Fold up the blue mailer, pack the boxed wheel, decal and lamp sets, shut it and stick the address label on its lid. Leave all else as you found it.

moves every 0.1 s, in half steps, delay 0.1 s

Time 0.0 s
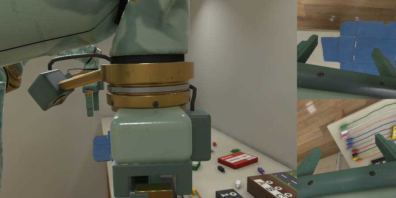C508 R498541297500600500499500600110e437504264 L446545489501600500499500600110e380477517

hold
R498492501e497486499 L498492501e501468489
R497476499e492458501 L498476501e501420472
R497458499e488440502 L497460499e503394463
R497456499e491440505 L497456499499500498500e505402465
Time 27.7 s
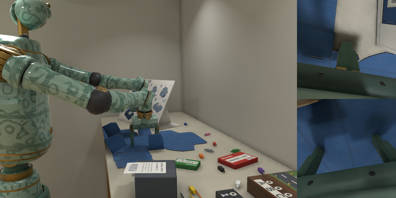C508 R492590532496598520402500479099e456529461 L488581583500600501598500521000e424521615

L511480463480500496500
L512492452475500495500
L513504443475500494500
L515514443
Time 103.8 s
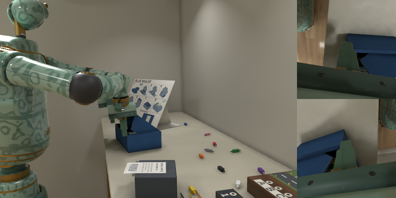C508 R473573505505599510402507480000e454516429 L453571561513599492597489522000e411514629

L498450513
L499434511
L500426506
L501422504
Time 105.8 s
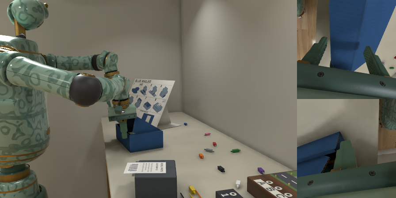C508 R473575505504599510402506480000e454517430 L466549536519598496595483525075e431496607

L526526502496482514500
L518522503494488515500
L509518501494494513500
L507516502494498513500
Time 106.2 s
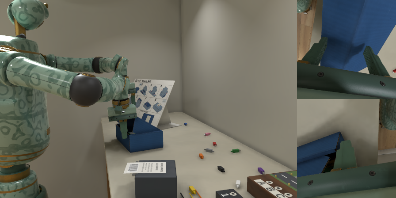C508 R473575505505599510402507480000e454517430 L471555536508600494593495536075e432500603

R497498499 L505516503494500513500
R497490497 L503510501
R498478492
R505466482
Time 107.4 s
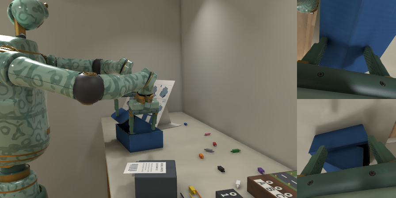C508 R493568506490596524406499465090e455516433 L472557537501600491593502536075e432503603

R512522530
R501526516
R500528506
R499518503
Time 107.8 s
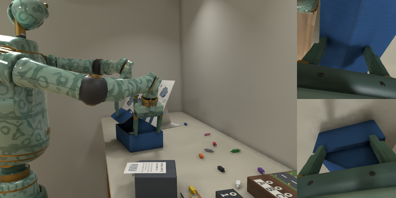C508 R496573512490596524406499465089e456518442 L473557537501600491593502536075e432503603

hold
hold
L511510503508500485500
L521518508512500473500
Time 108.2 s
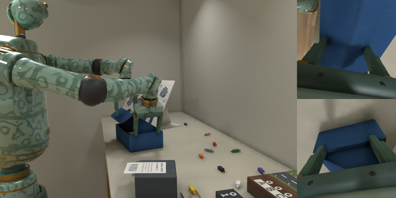C508 R496573512490596525406500465089e456519442 L473557537503600492593501536075e432503603

L524518509508500479500
L525516511
L525514511499500503500
L522510510496500508500
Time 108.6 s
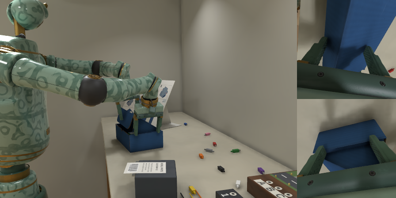C508 R496573512490596525406500465089e456519442 L478561539514599496593488536075e432505603

L515506506497500505500
hold
hold
L500510500505502490500
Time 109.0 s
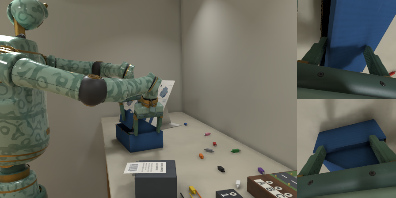C508 R496573512490596525406500465089e456519442 L480562539511599495593492536075e432506602

L498518501509502482500e496516506
L496520499507500483500
L496522499506500487500
L493524498505500490500
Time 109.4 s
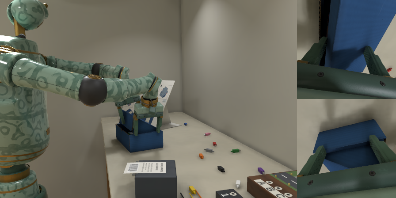C508 R496573512490596525406500465089e456519442 L479565539521598499591480535075e432508603

L491524499504500492500
L488518496503500503500
L484510495501498515514
L478508490496498520500
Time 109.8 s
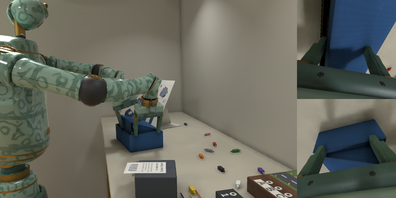C508 R496573512490596525406500465089e456519442 L477568539524597503591476535077e431510602

L480508492494500519515
L483518493490500522500
L490524495491500524500
L493522498492500520500
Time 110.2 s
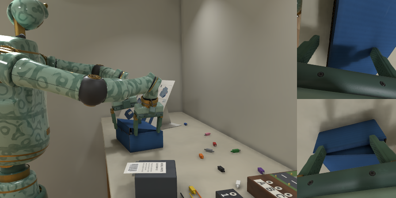C508 R496573512490596525406500465089e456519442 L474571537510599499593491536105e432510601

L497516499494500513500
hold
R500512500 L497508499499500504503
R499496498
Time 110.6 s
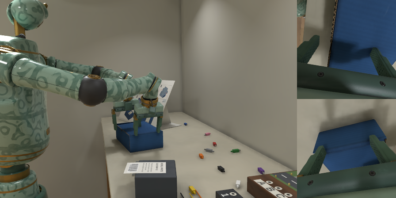C508 R496573512490596525406500465089e456519442 L473573537504600496593498536104e432512600

R501476491497500499480 L500504500499500504495
R507448470 L501480502
R511436444500500500480 L502454508497500503470
R502446417498504501500 L511448526485498501500
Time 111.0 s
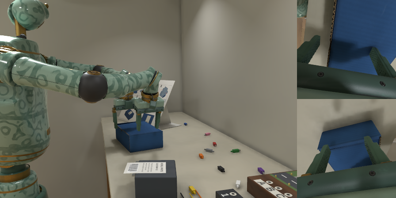C508 R497565507491597524406500465055e457516439 L474570538502600496593499536087e432511600

R489462396494510500494 L518462547473498501463
R476482384491514497500 L523476564466498499500
R469498373490518495500 L526484573464498499460
R463504369492518490500 L526488573462498500500
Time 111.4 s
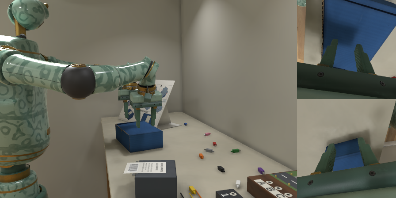C508 R494559484495598520404501473046e452510420 L478562549503597476593506536021e427510612

R461504368494518483500 L525488570464498499500
R462504371498518473500 L514492544479498499500
R464506373500518466500 L505498515493498498500
R464506373503518459500 L499500498
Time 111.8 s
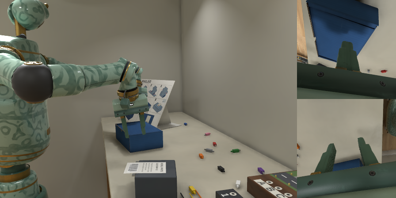C508 R485560456515597517402517487046e434509395 L483560561503590456592514535000e418515621

R465506375507518451500
R466504377509518444500
R468500389512516446500
R478498432508508466500e406450484
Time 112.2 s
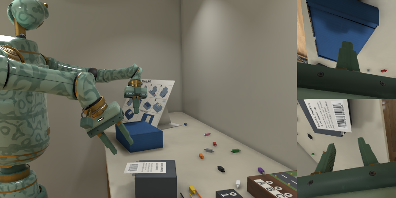C508 R478561428553584516415553502046e400497376 L483560561504590457592513536000e418515621

R490498476e465490497
R501500497501500497500e496498499
Re503502501
hold
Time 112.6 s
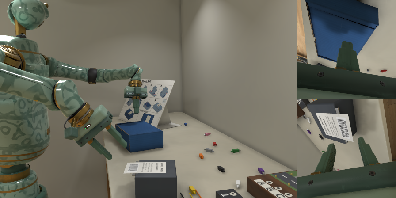C508 R476561423561577517421562505046e388490375 L483560561504590457592513536000e418515621

hold
hold
hold
R506520498
R514542498500502500500
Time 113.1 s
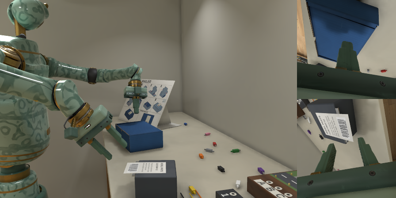C508 R476561423561577517421561505046e388490375 L483560561504590457592513536000e418515621

R520550496
R520546496
R522528497
R527510498
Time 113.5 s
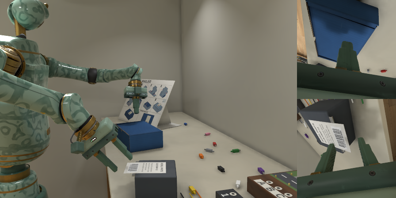C508 R480571422561577517421561505046e394495375 L483560561504590457592513536000e418515621

R531500498
R529498499500502500494
R516492499
R504486499500500500476
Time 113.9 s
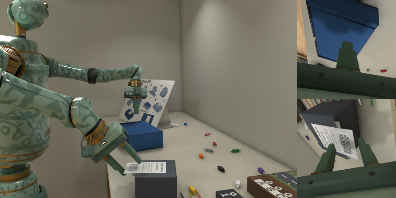C508 R486572421561577517421561506044e399498376 L483560561504590457592513536000e418515621

R500486500
R502488499499500498480
R500488500
R496492501
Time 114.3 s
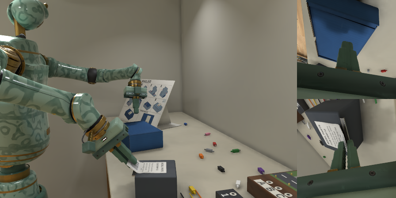C508 R487569421562577516422562506000e398497376 L483560561504590457592513536000e418515621

R500476500
R504460499
R512440498
R516424503499500503500
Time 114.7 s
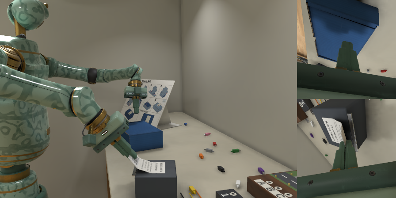C508 R487564421562577517422562506000e397496376 L483560561504590457592513536000e418515621

R514420525497498505500
R513428553497494509500
R505458591494490515500
R496488623494486519500
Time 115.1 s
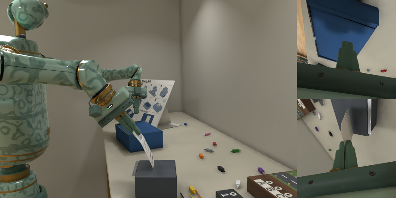C508 R490548427558580517419558503000e400496376 L483560561504590457592513536000e418515621

R495500638494486521500e616538550
R493500639495486516500e617530567
R493498639496484512500
R491500640499484511500
